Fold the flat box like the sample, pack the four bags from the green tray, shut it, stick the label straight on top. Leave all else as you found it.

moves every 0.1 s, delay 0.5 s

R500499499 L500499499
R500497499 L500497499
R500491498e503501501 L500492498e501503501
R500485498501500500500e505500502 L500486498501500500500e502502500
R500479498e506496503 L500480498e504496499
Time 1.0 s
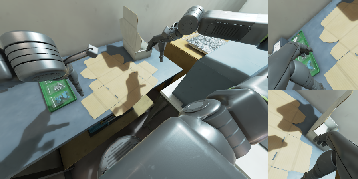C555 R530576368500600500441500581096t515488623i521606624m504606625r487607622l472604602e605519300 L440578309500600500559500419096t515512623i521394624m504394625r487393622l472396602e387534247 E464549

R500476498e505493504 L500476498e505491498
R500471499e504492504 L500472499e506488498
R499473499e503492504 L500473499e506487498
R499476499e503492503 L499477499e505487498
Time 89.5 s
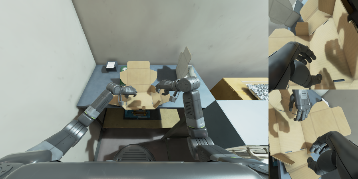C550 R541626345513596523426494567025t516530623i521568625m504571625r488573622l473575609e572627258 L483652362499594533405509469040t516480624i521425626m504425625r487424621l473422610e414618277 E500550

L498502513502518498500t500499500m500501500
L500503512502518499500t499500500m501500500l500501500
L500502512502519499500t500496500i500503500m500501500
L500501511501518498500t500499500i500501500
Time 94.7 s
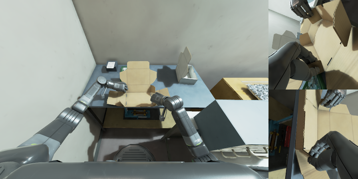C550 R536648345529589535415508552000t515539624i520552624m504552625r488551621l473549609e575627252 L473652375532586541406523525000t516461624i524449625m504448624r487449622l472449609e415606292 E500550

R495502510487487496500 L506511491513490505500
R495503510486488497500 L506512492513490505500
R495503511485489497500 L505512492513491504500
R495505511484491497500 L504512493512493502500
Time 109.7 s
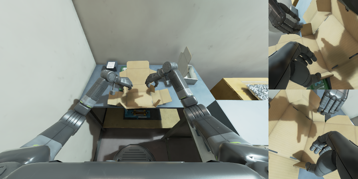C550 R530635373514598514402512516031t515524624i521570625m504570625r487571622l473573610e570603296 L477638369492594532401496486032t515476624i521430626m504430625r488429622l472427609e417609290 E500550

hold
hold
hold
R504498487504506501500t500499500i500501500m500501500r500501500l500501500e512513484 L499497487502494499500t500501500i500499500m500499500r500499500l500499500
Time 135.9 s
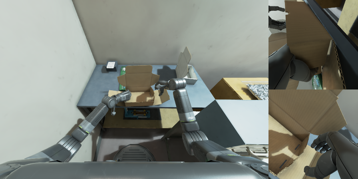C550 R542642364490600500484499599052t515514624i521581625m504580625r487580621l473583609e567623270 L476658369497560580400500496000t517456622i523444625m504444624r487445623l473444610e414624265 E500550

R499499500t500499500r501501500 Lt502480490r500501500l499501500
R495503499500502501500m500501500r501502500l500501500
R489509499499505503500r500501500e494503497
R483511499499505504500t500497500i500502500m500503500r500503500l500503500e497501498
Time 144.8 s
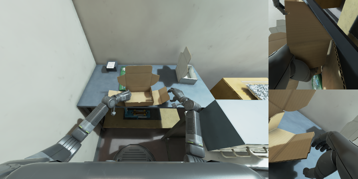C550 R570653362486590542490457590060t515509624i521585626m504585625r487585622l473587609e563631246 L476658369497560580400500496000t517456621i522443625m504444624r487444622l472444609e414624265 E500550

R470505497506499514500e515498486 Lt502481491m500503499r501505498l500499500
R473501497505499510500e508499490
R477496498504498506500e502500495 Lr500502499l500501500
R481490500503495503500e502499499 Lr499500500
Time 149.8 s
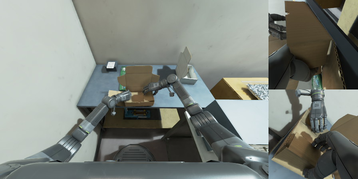C550 R525651364482597513402482497062t515509624i521586625m504586625r487586622l474584611e578608289 L476658368497560580400500496000t517456621i522443625m505444624r487444623l473444609e414624265 E500550

R501507501504500500500t502519496i500489498m500493499r500493500l499495499 Lm500505498r500501499
R501508501504501501500t502518497i500490499m500495500r500495500l500496500 Li500516493m500504498r500499500l501501500
R501507501504500502500t502518496i499489498m500495500r500495500l500496500
R500505501504500503500t503517496i499489498m500495500r500496500l500496500
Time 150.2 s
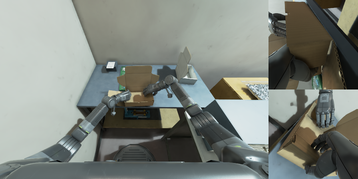C550 R526654365490598517401490497047t515518624i521580626m504580625r487582622l474582611e578608288 L476658368497560580400500496000t517455621i522443625m505444624r487445623l472445609e414624265 E500550

R500504501504500504500t503517495i500489497m500494499r500495500l500495500 Lt502483492i501515494m500502499r501505498
R501504502504500504500t503517495i500488497m500494499r500496500l500496500 Lt502482491i501516493m500503498l499499501
R502505503504500504500t503518494i500487497r500497500l500497500 Lm500504498r500501500
R502505503503500504500t503519494i499486496m500494498r500497500l500498500 Lr500499501l500501500
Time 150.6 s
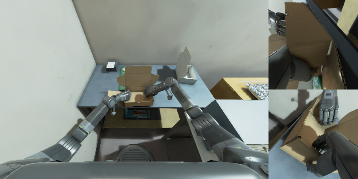C550 R528657365492597524400492497026t514529622i521569624m504571624r487572622l473574609e579610285 L476658368497560580400500496000t517455621i519443625m504444624r487445622l473445609e414624265 E500550

R502505503503499503500t503520494i499484496m500492498r501494498l500498500
R502505504504498502500t503520493i499483495l500498500
R502506504504497501500t503521493m500491497r501494498 Lt501482491m500502499r500503498l500499500
R502506504504496501500
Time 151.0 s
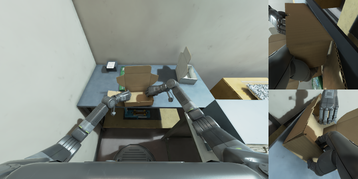C550 R529657366487595529401488496019t515533622i521567624m504567624r487567622l473569609e580611283 L476658369497560580400500496000t517455621i522443625m504444624r488447622l472445610e414624265 E500550

R502506505504496501500 Lm500503499r500499500
R501506505503496501500
R501505505503496500500t502516494r500495499
R500505505504496500500 Lm501502499r500504498l500501499
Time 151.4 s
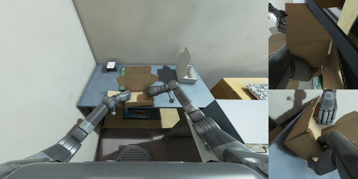C550 R530657367483593533401484494017t515534622i521567625m504567625r488566622l473567609e580612283 L476658369496560580400500495000t518455621i522443625m504444624r488445623l472446609e414624265 E500550

R500505504503497501500t501516494i499483495m501490497l500497500
R500505503502498501500
R501504503501499502500t500516494r500495498 Li497517493m500503499r500499501
R500503502501498506500t500516494m500493497l500498500
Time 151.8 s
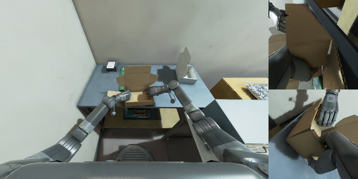C550 R530657368480591537402484486011t516539621i521564624m504564624r488564621l473566609e580611283 L476658369496560580400500495000t518455621i522443625m504444624r488445622l472445609e414624265 E500550

R501501502501496509500
R501500502501495510500i500486495m500492497r500497499l500497500 Li501515494m500501500r501503499
R501500502501497509500
hold
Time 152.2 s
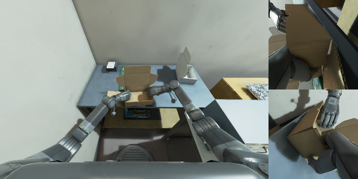C550 R531658368478589539403484481004t517541621i520560623m505560623r488561621l473563609e580611283 L476658369496560580400500495000t518455621i522443625m505444624r487447621l472446608e414624265 E500550

R501500501501499503500 Li500516493m500503498r499497501
hold
hold
R501501500506500502500 Lt501483492m500501500r501504498
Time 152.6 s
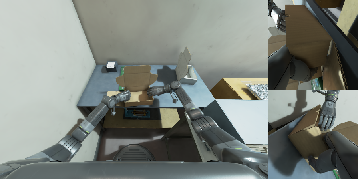C550 R531658368466586539407474476004t516540621i520559624m505559623r487560621l472563610e578611284 L476658368496560580400500495000t517455621i519443625m505444625r488447622l472446608e415624265 E500550

R501502499512501501500t499517494i500488496l501497499
R501503498515502500500
R501505498515502499500 Lt501482491m500503498r500499501
R501509498511502499500
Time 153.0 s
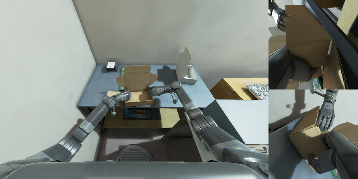C550 R531658368465585539407473475004t516540621i521559623m505559624r487560621l472562610e578611285 L476658368496560580400500495000t517455621i520443625m504444624r487445623l472446608e415624265 E500550

R501513499506501500500
R501517500502501500500t498516494r501497499 Lt501483492m500501500r500502499
R500520500501501499500t503521490i499489496m500496498r501498500l501498499
R501520500
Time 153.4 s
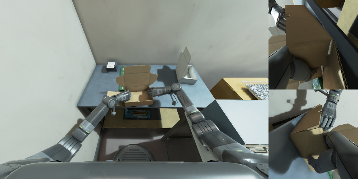C550 R531658368468581549406478475004t517540622i521559624m505559624r487560621l473562610e580614279 L476658368496560580400500495000t517455621i520443625m504444625r488447621l472446608e415624265 E500550

R501518500 Lt501482491m500503498r500498501
R500511500
R500503500500499500500 Lm500502499r500502499
R500502501497499500500r500496499l501498500
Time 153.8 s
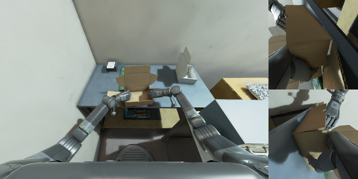C550 R531658369472577558404483476004t515540621i521559624m505559624r488560621l472562609e580617276 L476658369496560580400500495000t517455621i520443625m504444624r488447622l472446608e415624266 E500550

R500502501494499500500
R500502501491500500500 Li500517493m500503499r500498501
R499503502490500500500
hold
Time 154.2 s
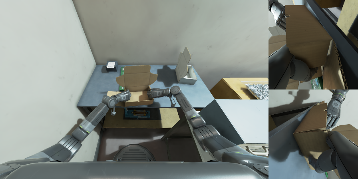C550 R531658369473577558404484477004t515541621i521560624m504560624r488561622l472563609e581616276 L476658369496560580400500495000t517455621i520443625m504444624r488445623l472446608e415624266 E500550

Lt500483492i501516493m500501499r500503498
hold
hold
L499504498t500491496i500508497m500501500r501500500
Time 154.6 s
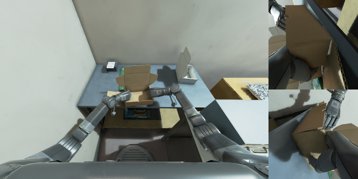C550 R531658368474583550404483478004t515541621i521560624m504560624r488561622l472563609e580614279 L476658369496560580400500495000t517455621i519442625m504444624r487446622l472446608e415624265 E500550

L499503498501500500500t500500499i499500500m500500501r500499501
Rt503520491l499497499 L499502499t500501500i499499500m500499500r500498501l500499500
L499501499i499500500
L499498499501500500500i500499500m500499500r500498500l500498500
L499494499499498499500m500499500
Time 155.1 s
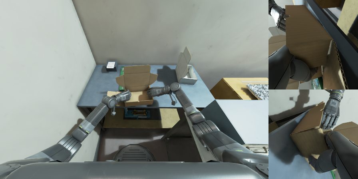C550 R531658368474584547404483478004t515541621i521560624m504560624r488561622l473563609e580614280 L476658369496560580400500495000t516455621i520442625m504444624r487447621l472446608e414624265 E500550

R500503500 L498483497497494496500t499507500i500494499m500494500r500492500l500493500
L497473496495490493500t499507501i500498499m500496500r500493500l500493500
L497471496493486492500t499516502i501493500m500492501r500489500l500491501
L496474497492485491500t499511502i501497501m500496501r500495499l500493501
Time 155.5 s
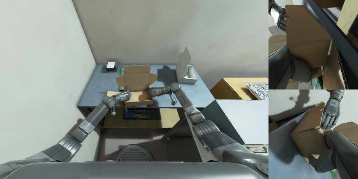C550 R531658368474584547404483478004t515541621i521560624m504560624r488561622l472562609e580614280 L476658368495561579400500494001t517457622i519441626m504443624r487445622l472445608e415624264 E500550

L496477498491484491500t499511502i501492501m500491501r500492499l500490500e516504498
L496480499491484491500t500503501i501498500m500497500r500498500l500496500e507500504
L496485499491484491500t500506501i501494500m500493500r500493500l500493500e500498507
L496492498491485491500t500501500i500499500m500499500r500499500l500499500e497497506
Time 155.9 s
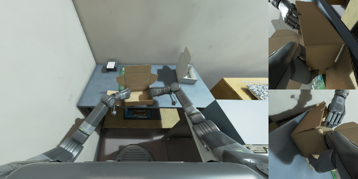C550 R531658368474584547404483478004t515541621i521560624m504560624r488560622l472562609e580614280 L475649367491567574402507481014t516466623i520436625m504437625r487437622l472437609e419627261 E500550

L495496498491485491500t500506500i500494500m500494500r500494500l500494500e496497506
L495498499492485491500t500501500i500499500m500499500r500499500l500499500e500499504
L495498499492484491500t500506500i500494500m500494500r500494500l500494500e501499504
L496498498491484491500t500502500i500499500m500499500r500499500l500498500e503499504
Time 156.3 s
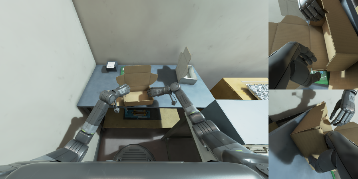C550 R531658368474584547404483478004t515542621i521560624m504560624r488560622l472562609e580614280 L473642365485578561410515458031t515476625i521430626m504430625r487430622l472428609e423627262 E500550

L495498498491485491500t500505500i500496500m500496500r500496500l500496500e500498505
L495499498491485491500t500501500i500499500m500499500r500499500l500499500e501498505
L494499498491484491500t500503500i500497500m500498500r500497500l500497500e498497507
L494499499491484491500i500499500e499497507
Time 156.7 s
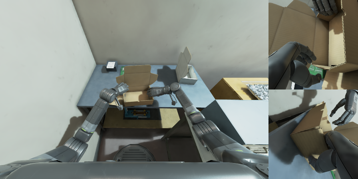C550 R531658368474584547404483478004t515542621i521560624m504560624r488560622l472562609e580614280 L471641364483586547425520437039t515480625i521426626m504426625r487426622l472424609e422627264 E500550

L494499499491485491500i500498500m500498500r500498500e497497507
L494499498492485491500t500502500l500499500e500497506
L494499498492484491500r500499500e501498505
L494499498491484491500i500499500m500499500r500499500l500499500e499497507
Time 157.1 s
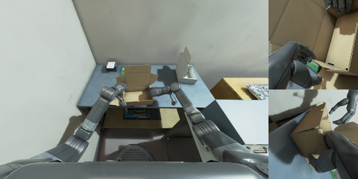C550 R531658368474584547404483478004t515542621i521560624m504560624r488560622l472562609e580614280 L469641363486594532443519420046t515483625i521423626m504423625r487423622l472420609e423626266 E500550

L494499498491485491500e501497507
L493499498491485491500i500499500m500499500r500499500l500499500e501498506
L494499498491485491500e504499505
L494499498492486492500e501498505
